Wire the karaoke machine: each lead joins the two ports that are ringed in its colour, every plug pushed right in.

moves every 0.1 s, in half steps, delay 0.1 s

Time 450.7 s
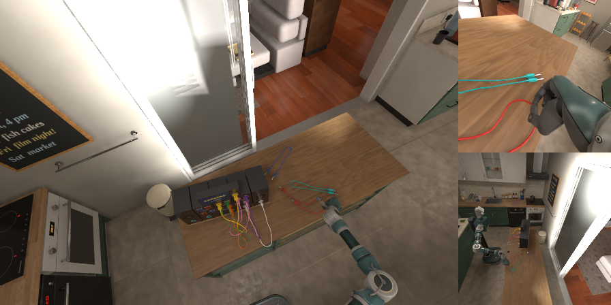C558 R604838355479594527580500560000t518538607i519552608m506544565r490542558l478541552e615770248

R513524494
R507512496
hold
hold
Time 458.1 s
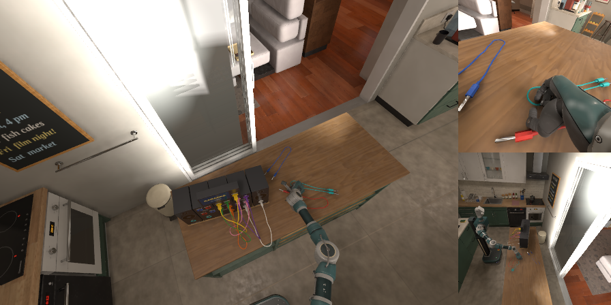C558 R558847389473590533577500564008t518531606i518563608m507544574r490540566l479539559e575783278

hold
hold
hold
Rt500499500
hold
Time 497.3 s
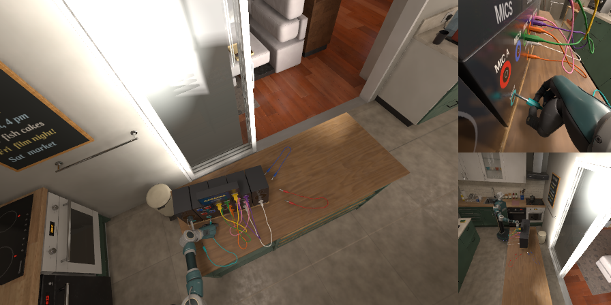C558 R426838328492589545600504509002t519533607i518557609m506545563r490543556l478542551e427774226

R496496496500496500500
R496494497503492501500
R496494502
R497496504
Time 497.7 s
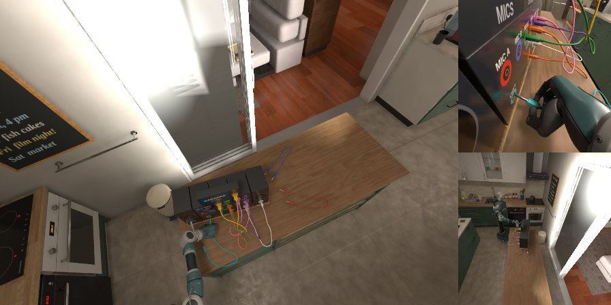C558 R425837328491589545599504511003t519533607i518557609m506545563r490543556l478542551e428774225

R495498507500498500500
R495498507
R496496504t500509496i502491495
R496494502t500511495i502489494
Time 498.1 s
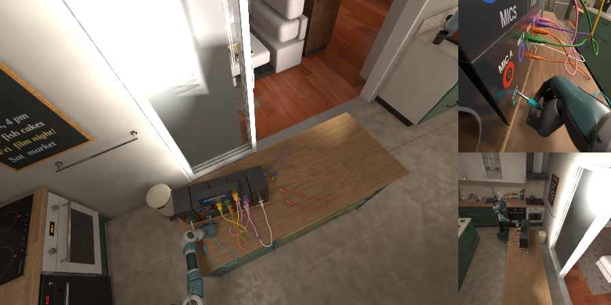C558 R425837329490588546599505513002t519533607i518557609m506545563r490543556l478542551e427774226

R496492502503500501500t500507497i502492496
R497492504
R497492504503500501500
R496492504i501492495
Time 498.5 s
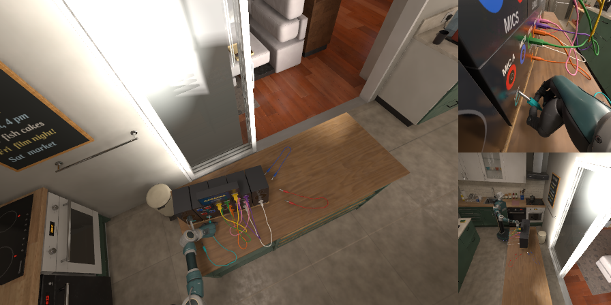C558 R425836330489588547599505513002t518533607i519557609m506545563r490543556l478542551e427773226

R495492503503500501500
R496492502
R498492501503500501500
R496492502
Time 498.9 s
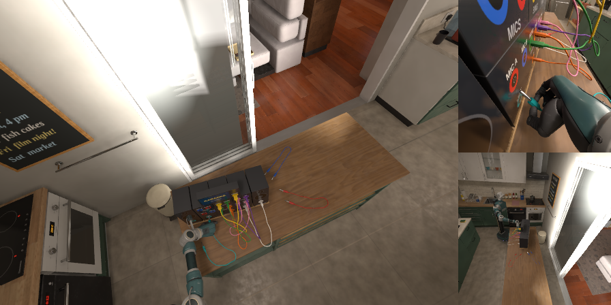C558 R424835331489587548599505513002t518533607i519557608m506545563r490543556l478542551e427773226

R496494502502500499500
R496494502502500499500
hold
hold
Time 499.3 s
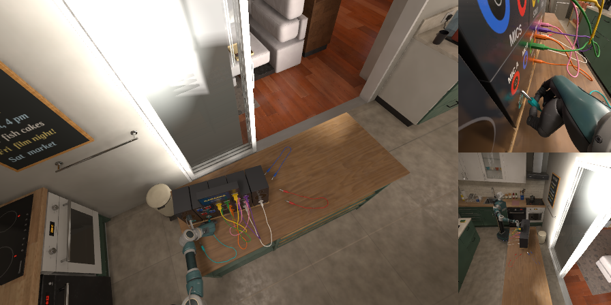C558 R424834332489586550599505513002t518533607i519557608m506545563r490543556l478542551e427773226

R497498499
hold
hold
hold
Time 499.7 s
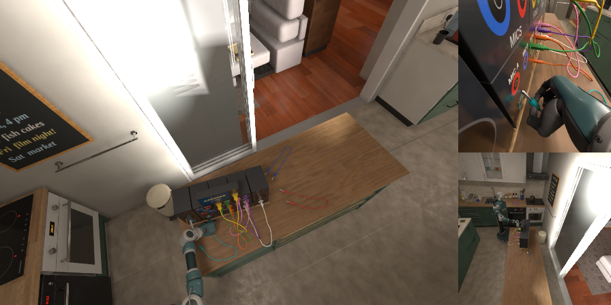C558 R424834332489586550599505513002t518533607i519557608m506545563r490543556l478542551e427773226

hold
hold
hold
hold
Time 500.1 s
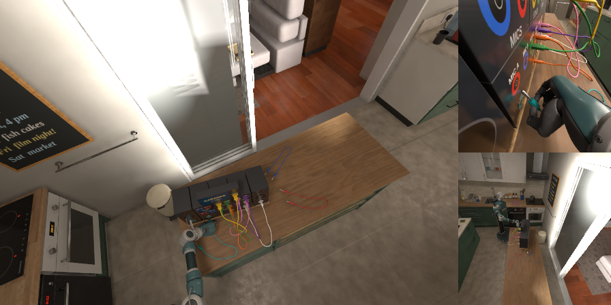C558 R424834332489586550599505513002t518533607i519557608m506545563r490543556l478542551e427773226

hold
hold
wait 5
R499498494i501493496
R499498489
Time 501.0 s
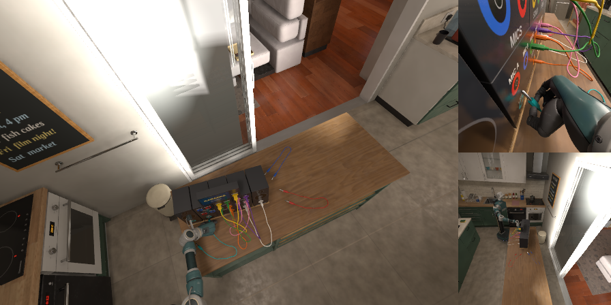C558 R424834332489586550599505513002t518533607i519557608m506545563r490543556l478542551e427773226

R500498487t501506497i501494497
R503498487
R501498488
R500498487
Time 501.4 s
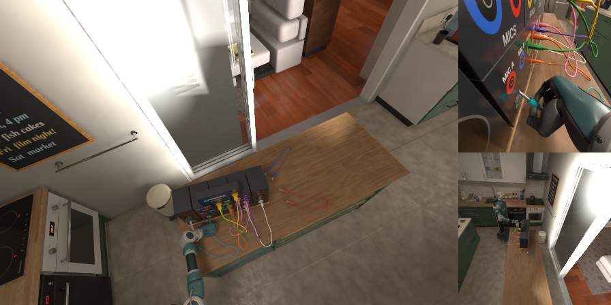C558 R425834330489586550599505513003t518533607i518557608m506545563r490543556l478542551e429773225

R500498487
R502498486
R502498486t501507497i502493496
R500498487t501508496i502492495
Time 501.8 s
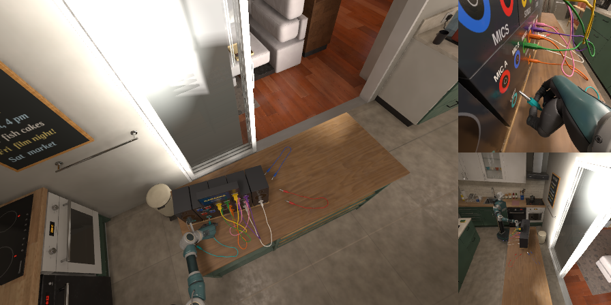C558 R425833328489586550599505513003t518533607i518557608m506545563r490543556l478542551e431772223

R500498487t501509496i502491495
R501498488t501510495i501490494
R500500487t501511495i501489494
R501498488t502512494
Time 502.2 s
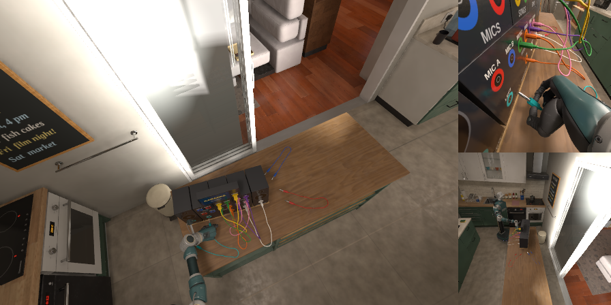C558 R426833325489586550599505513002t518534607i519557608m506545563r490543556l478542551e432772221

R500498491
hold
hold
hold
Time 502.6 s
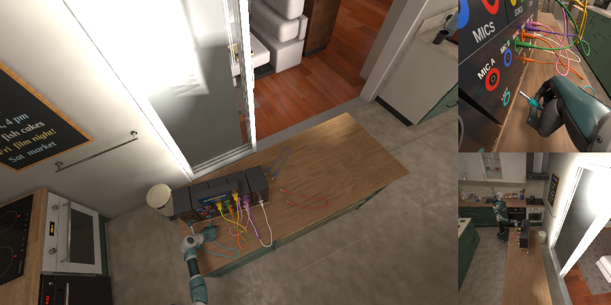C558 R426833324489586550599505513002t518534606i518557608m506545563r490543556l478542551e434772220

R502498486502500499500
R504496469502498499500
R508490449502490499500
R511484436504482498500
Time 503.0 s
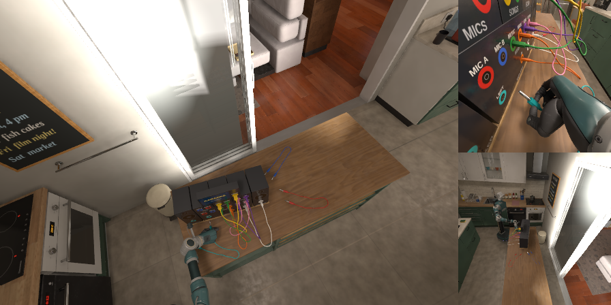C558 R427833320489586550599505514002t518534606i518557608m506545563r490543556l478542551e436772218

R512480436504474498500
R506484445506466499500
R496502475505464497500
R490526503505464497500
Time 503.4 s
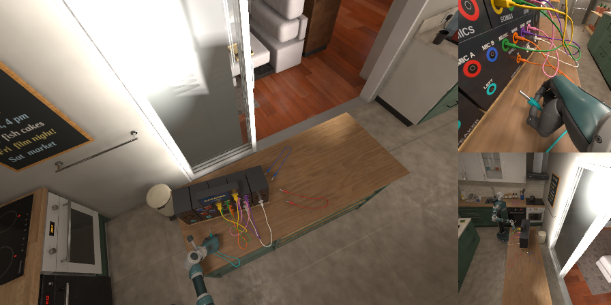C558 R429830308480584550594503534002t518534606i518557608m506545563r490543556l478542551e446769203

R485544528504466498500
R485552537504470498500
R486550530504478498500
R492544515504488498500
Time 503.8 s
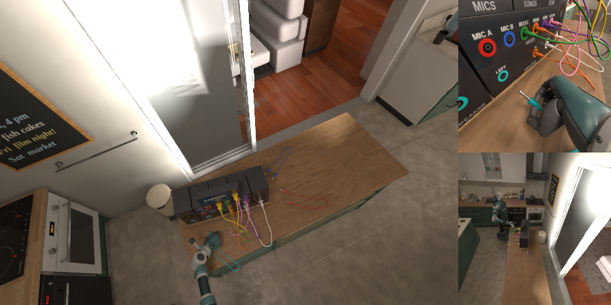C558 R426839314470583546584500554002t518534606i518557608m506545563r490543556l478542551e446773202

R496530504
R498518501
R497508499
hold
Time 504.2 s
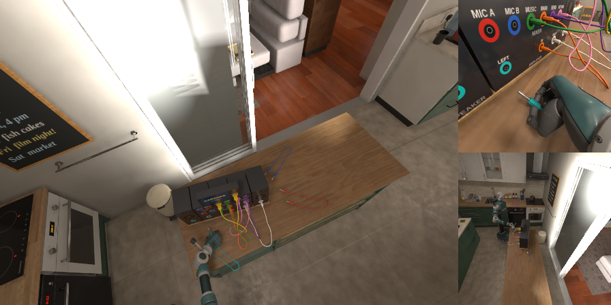C558 R425845315469583546582499557002t518534606i518557608m506545563r490543556l478542551e444776205

hold
hold
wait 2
R499500498
R499502498
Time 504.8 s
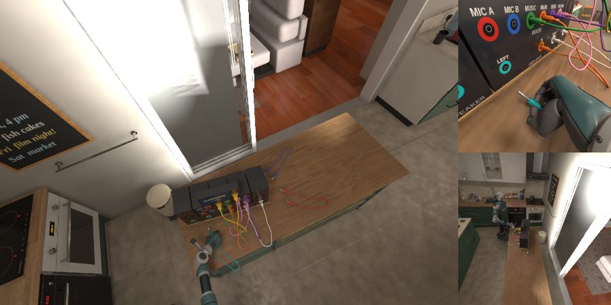C558 R425845315469583546582499557002t518534606i518557608m506545563r490543556l478542551e444777205

R499504498
R496506497
R496506497
R497498499
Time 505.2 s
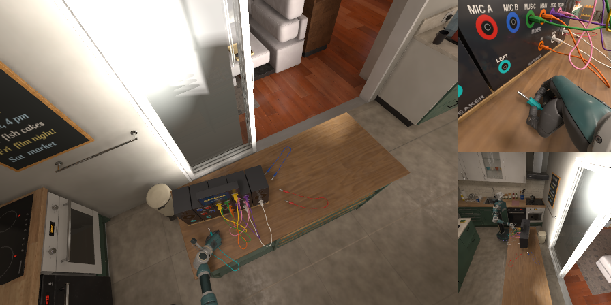C558 R426846315469583546583499556002t518534606i518557608m506545563r490543556l478542551e444777205

R499494498
hold
hold
Rt500511495i502488493
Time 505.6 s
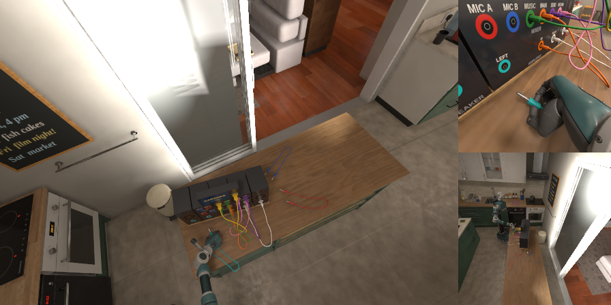C558 R426846315469583546582499557002t519534606i518557608m506545563r490543556l478542551e444777204

hold
hold
Rt501506497i499492495
R497500499t501501500i498498499
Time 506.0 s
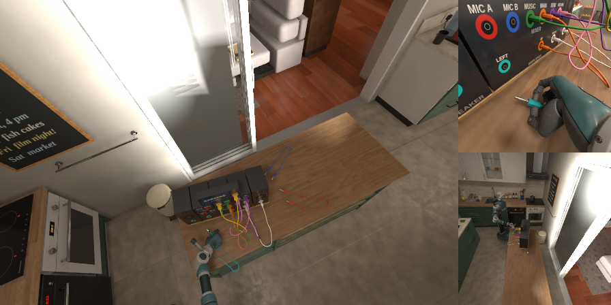C558 R426846315469583546583499557001t517534606i522556609m506545563r490543556l478542551e444777204

Rt501499500i499501500
Rt501498500i500501500
Rt501497500i500501499
Ri500502499
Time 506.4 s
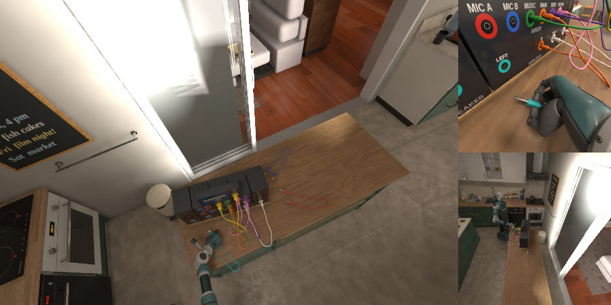C558 R426846315469583547583499556004t517533606i520559609m506545563r490543556l478542551e444777205

Rt500493500i499509499m500499503r500498502l500499502
Rt499493501i498509500m500499506r500499504l500499503
Rt499497500r500497505l501498506
Ri498501500m500500506r500499506l500499504
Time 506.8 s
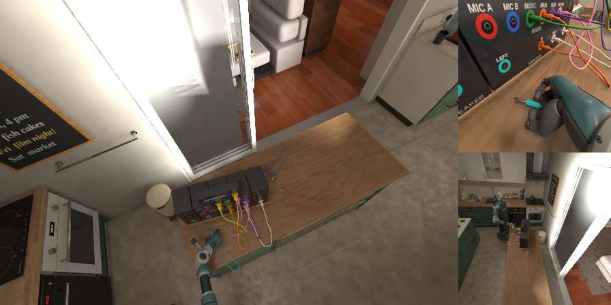C558 R426846315469583547582499557014t518526607i519566608m506544566r490541558l478541552e444777205

Rm500500506l500500502
Rr500501503l500500502
R499496498r500500502
R498488496m500500501r500500502
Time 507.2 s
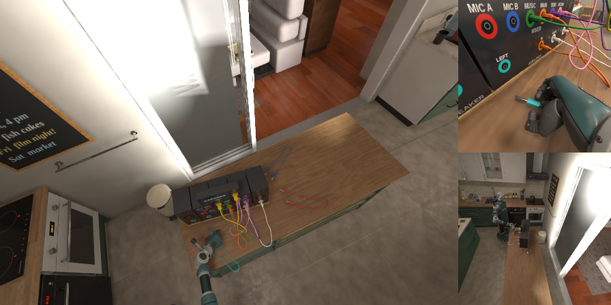C558 R426846315469583547582499557014t517526607i518567608m506544573r490540564l478540557e444777205

R503478492r500500502l500500501
R510464479
R517458471
R518464469l501499501
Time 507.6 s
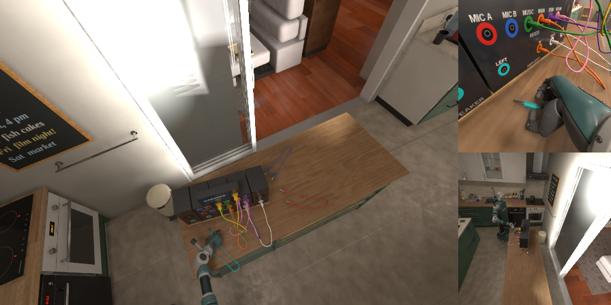C558 R427842314469583547582499557014t517526607i517567608m506544574r490540566l478540558e446775202

R512476476
R504488487
hold
hold
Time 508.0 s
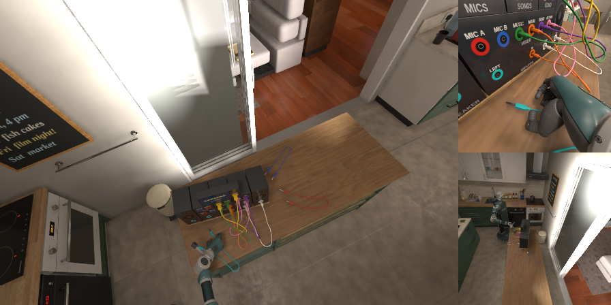C558 R430837309469583547583499556014t517526607i517567608m506544574r490540566l479539559e449772197

hold
hold
R493508508500498500500
R485518519500494500500
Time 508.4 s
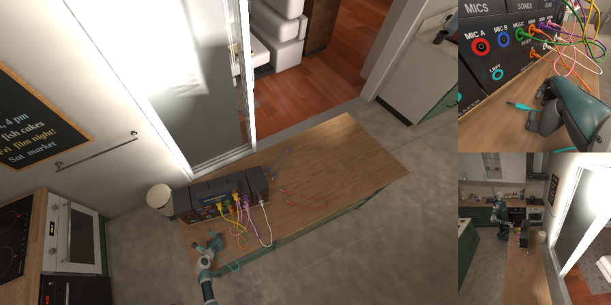C558 R430837309469583547582499557014t517526607i517567608m506544574r490540566l479539559e449772197

R479532529498492501500
R479536529498494501500
R483530520
R491520509
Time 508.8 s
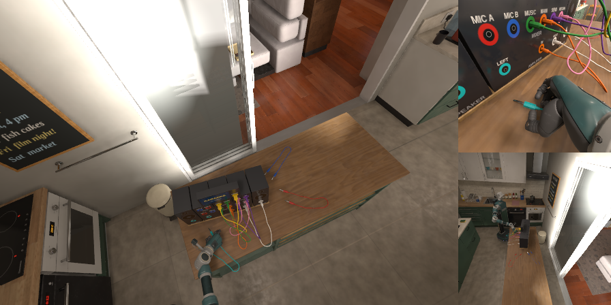C558 R426844315466583544580501560014t517526607i517567608m506544574r490540566l479539559e446775203

hold
hold
hold
R497498499
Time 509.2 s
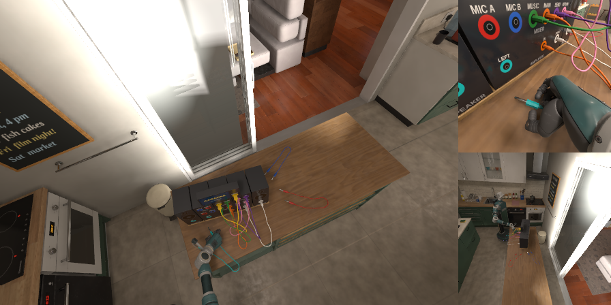C558 R426846315466583544580501560014t517526607i517567608m506544574r490540566l479539559e445777204

R497500499
R497504499
R499506498
R499506498
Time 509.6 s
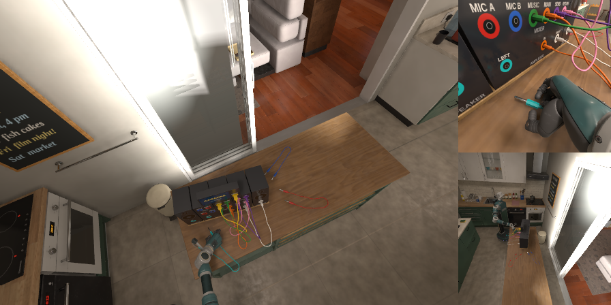C558 R426846316466583544580500560014t517526607i517567608m506544574r490540566l479539559e444777204

R496506497
R496506497
R496508497
R497498499
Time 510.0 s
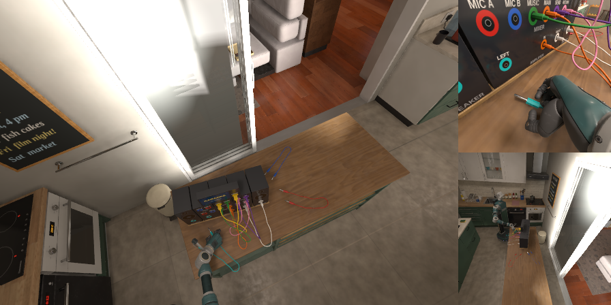C558 R426847316466583545580500560014t517527606i517567608m506544574r490540566l479539559e444778204

Ri500500499
hold
hold
hold
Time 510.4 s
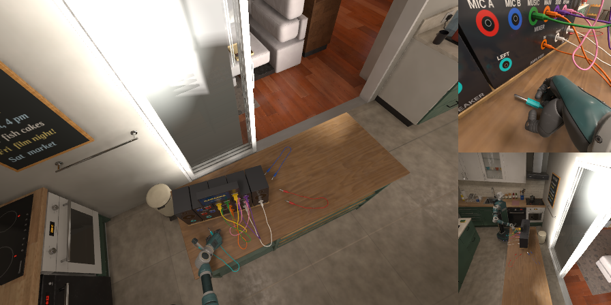C558 R426847316466583544580500560014t517526606i518567607m506544574r490540566l479539559e444777205

hold
hold
Rt500501500
Rt500505500i500496501
hold
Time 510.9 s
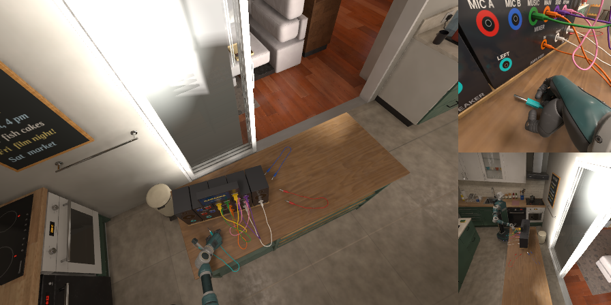C558 R426847316466583544580500560014t517526607i518567607m506544574r490540566l479539559e444777205

Ri500495500
Rt500502500i500495500
Ri500495500
Rt500502500i500495500
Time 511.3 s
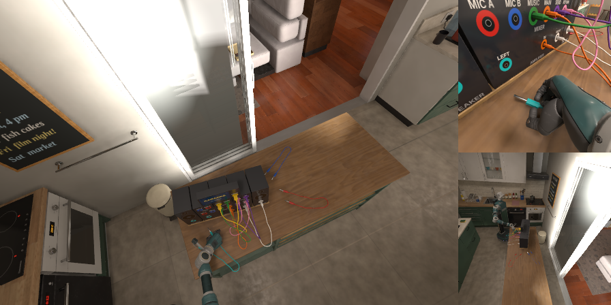C558 R426847316466583544580500560006t517531607i518562608m506544574r490540566l479539559e444777205

Rt501503500i501495500
R496500497t500500499i500498499
R496504497t501504498i501495497m500500499r500500498l500500499
R496506497t501507496i502492495m500500497r500500497l500500497
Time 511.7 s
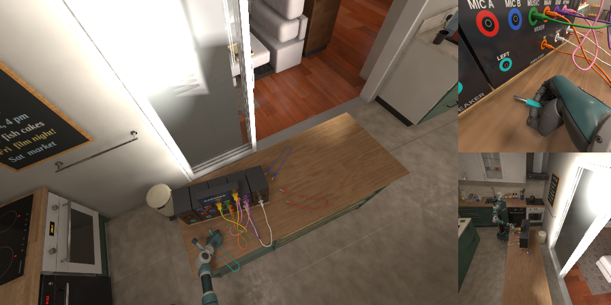C558 R426847316466583544580500560003t517532607i518558609m506544574r490540566l479539559e444777205

R496508497t501508497l501500497
Rt501508497i502492496m500500497r500500497
Rt501509496i501491495m500500497r500500497l501501498
R496506497501500502500i501490495m500500497l500500498
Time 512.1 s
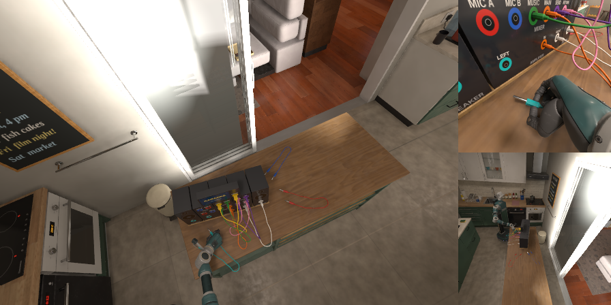C558 R426847316467583544580500560002t518534606i520557608m506544571r490540564l479539556e444778205

Rm500500497r500500497l500500498
R496506497m500500497l500500498
hold
Rm500500497r500501497l500501498
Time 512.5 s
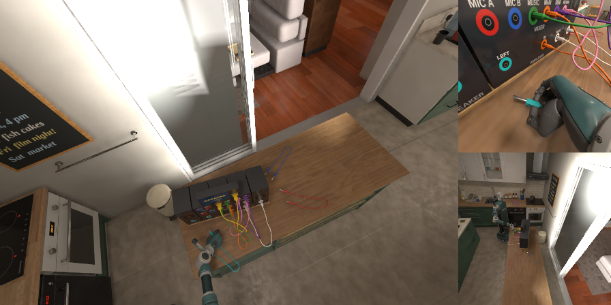C558 R426847316466583545580500560001t518534606i520557608m507544566r490540560l479540554e444778204

hold
hold
R497498499500500500500t501511495i501488494m500501499r500501498l500501499
R496494497t501514493i502486492m500501499
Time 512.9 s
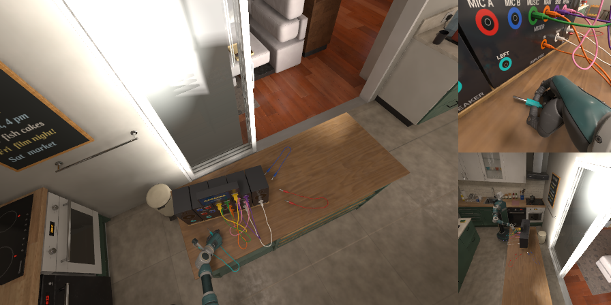C558 R426847316466583545580500560001t518534606i520557608m507544564r490541558l479541552e444778204

R496484497i502485491
R496472497500502500500t501511495i502489494r499501499
R499462498497508499500t500506497i501493496m500500499l500501499
R498460501495516498500
